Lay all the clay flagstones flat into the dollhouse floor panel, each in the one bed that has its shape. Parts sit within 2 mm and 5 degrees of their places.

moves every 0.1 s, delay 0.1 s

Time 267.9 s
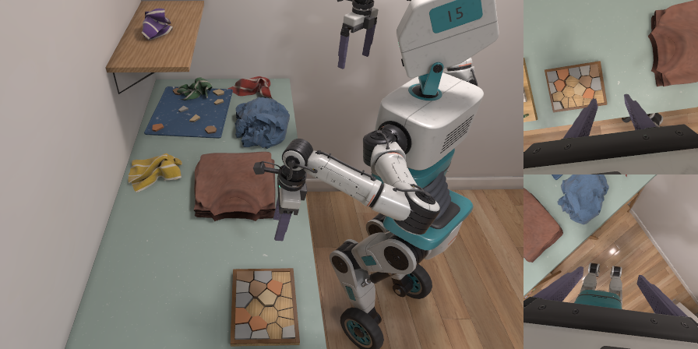C542 R579679596500600500575500566128e652628603 L506728444485599500500500600064e585681413

R500500501 B550498450
B555497445
L500500502 B560497440
L500500501 B564496436
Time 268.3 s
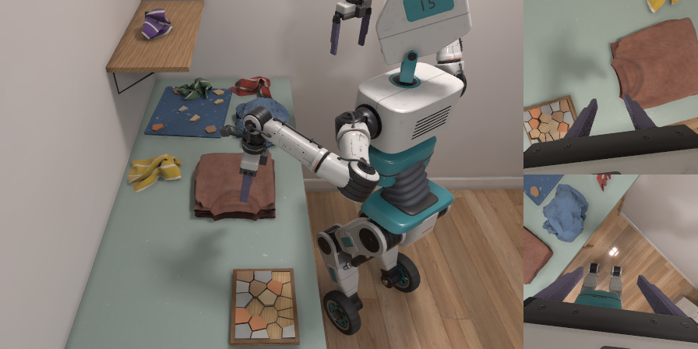C542 R578679622500600500584500554128e651628616 L482728483486599502516500599064e557681439

L500500501500501500500 B567496433
B568496431
R501500501 B569495431
B568495432
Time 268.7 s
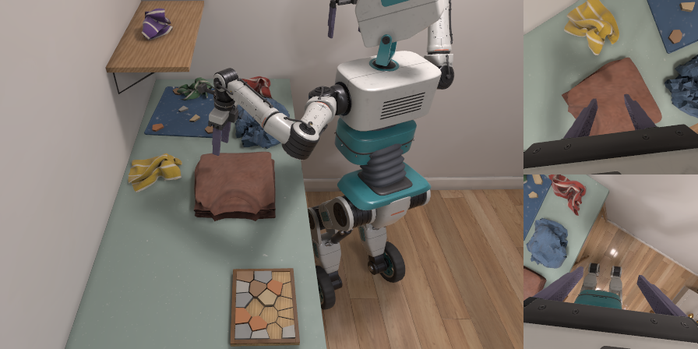C542 R582679656500600500593500535128e653628634 L460728540487599505536500593064e524681480

B565496435
B561497438
B557497442
R500500499 B552497448
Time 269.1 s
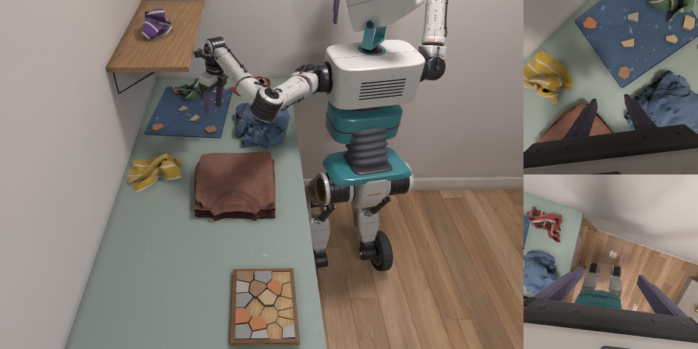C542 R593679687500600500599500517128e658628652 L450728596488599507554500584064e501681526

B545498455
B537499462
B529499470
L500500498 B521500479
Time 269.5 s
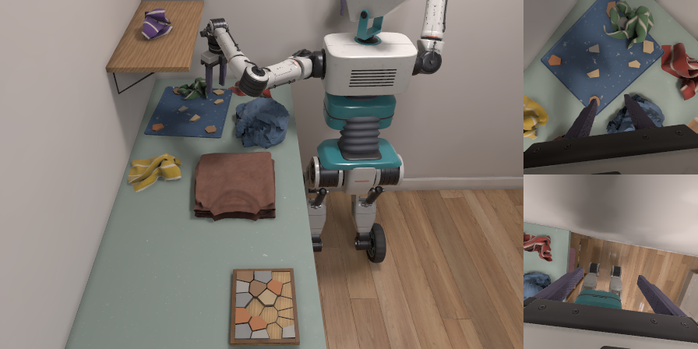C542 R603679705500600500600500503128e664628663 L450728635489599509564500576064e490681561

B512500489
R499499499 L499500498
R499499498
hold
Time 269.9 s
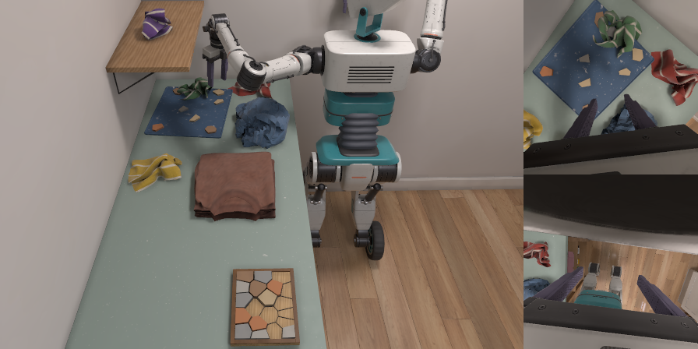C542 R606679710500600500600500501128e666628667 L450728643489599509567500575064e489681572

L500500500500499500500
hold
hold
hold
Le496510501
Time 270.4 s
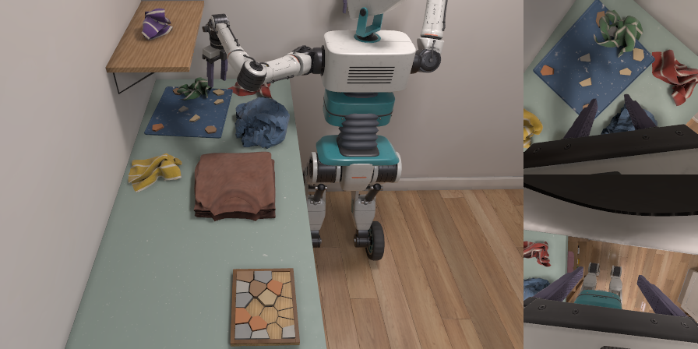C542 R606679709500600500600500501128e665628667 L450728643489599509566500575064e489681571

Le492519503
Le490523505
Le490523506
hold
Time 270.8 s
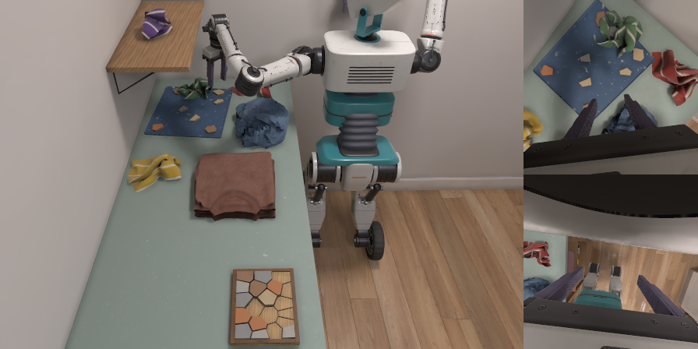C542 R606679709500600500600500501128e665628667 L450728643489599510566500575064e486688572

hold
hold
hold
hold
L500507507e496503504
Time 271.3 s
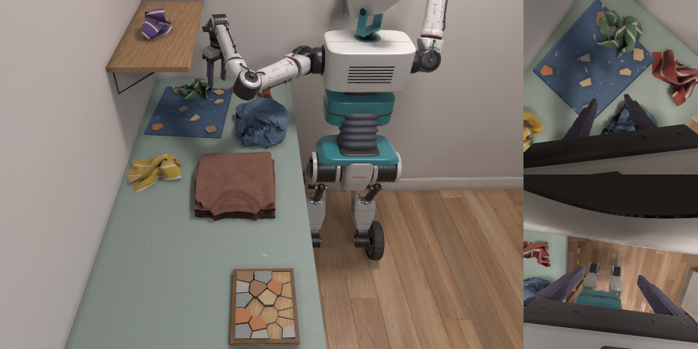C542 R606679709500600500600500501128e666628667 L450728643489599509566500575064e485691573

L500516515e493506506
L500527523
L500535528
L497542532500501500500
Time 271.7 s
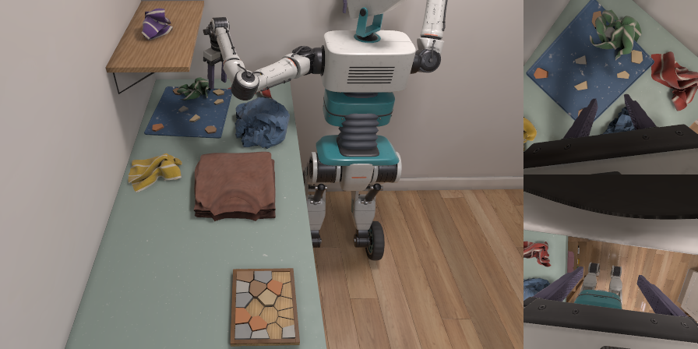C542 R606679709500600500600500501128e665628667 L450735649489599509566500575064e482693576

L491545535
L480541537e478505530
L469534537501501500500e477505535
L458523535e479504536
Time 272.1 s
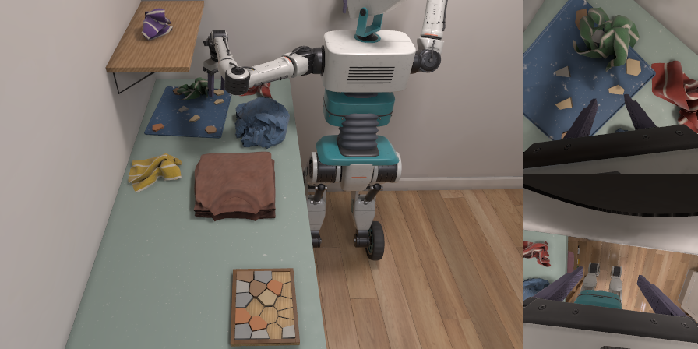C542 R606679709500600500600500501128e665628667 L446753664490599509567500575064e474694586

L450512532501501501500e481502539
L446504529e482503543
L444499527
L444495525
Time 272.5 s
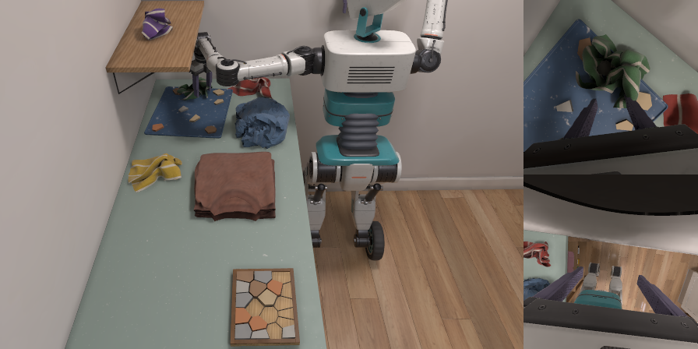C542 R606679709500600500600500501128e666628667 L426760678491599509568500574064e465695604

L447495523
L454497519
L463500514
L475504509
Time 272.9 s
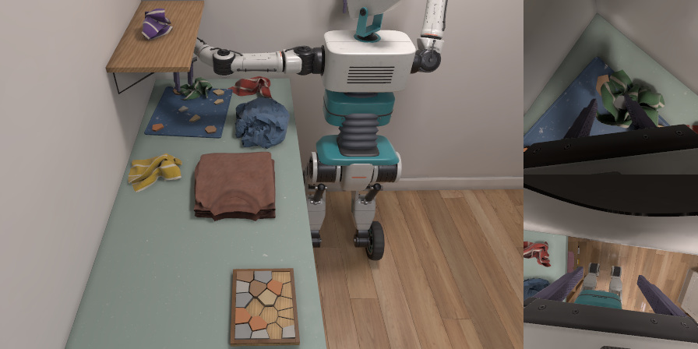C542 R606679709500600500600500501128e666628667 L404759688491599509568499574064e461695626

L485507505
L492505502
L497502500500500501500
hold
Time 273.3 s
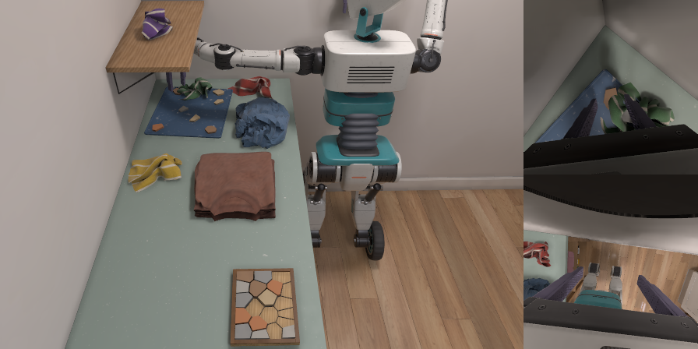C542 R606679709500600500600500501128e666628667 L396761690490599510568500574064e461696636

hold
hold
hold
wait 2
L500506499
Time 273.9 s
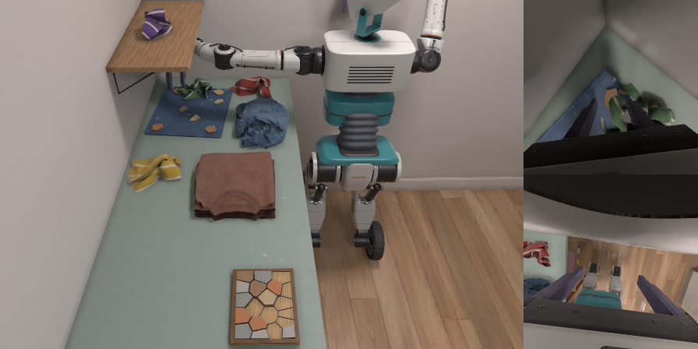C542 R606679709500600500600500501128e665628667 L396762690490599510568500574064e461696636

L500512499
L500513500
L500510501500500500460
L500506500500500500460
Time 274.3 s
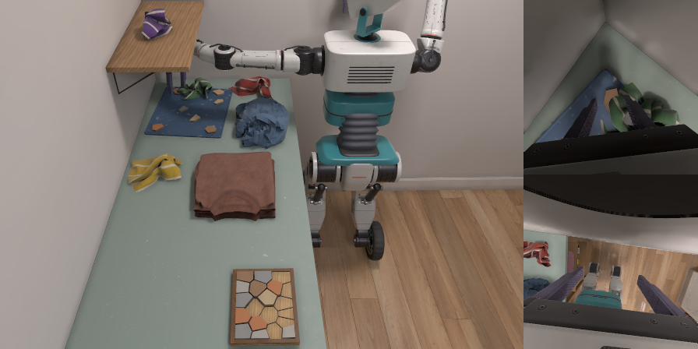C542 R606679709500600500600500501128e665628667 L396765690490599510568500574064e461697636

L500502500500500500460
hold
hold
L500500500500500500460
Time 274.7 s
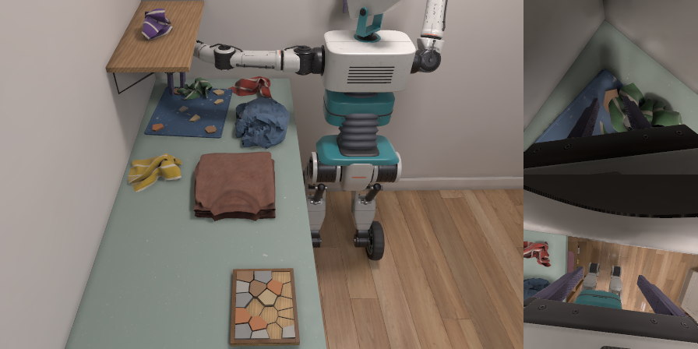C542 R606679709500600500600500501128e665628667 L396767690490599509568500574045e461697636

L500500500500500500490
L500500500500500500490
L500500500500500500490
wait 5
L504492498
L510485496
L522484491
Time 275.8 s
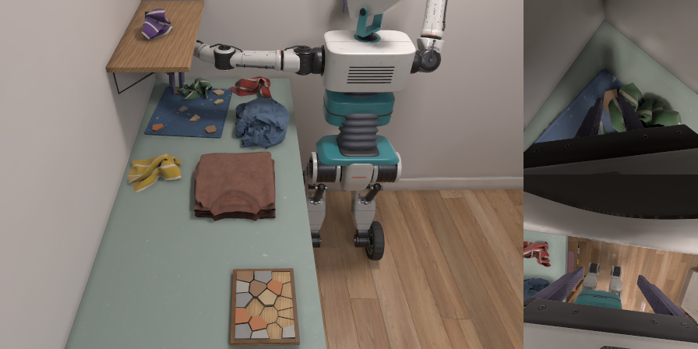C542 R606679709500600500600500501128e665628667 L397766690489599509568500574039e461696635

L534487487
L544490482500501499500e504498451
L551493479e508500451
L554496476
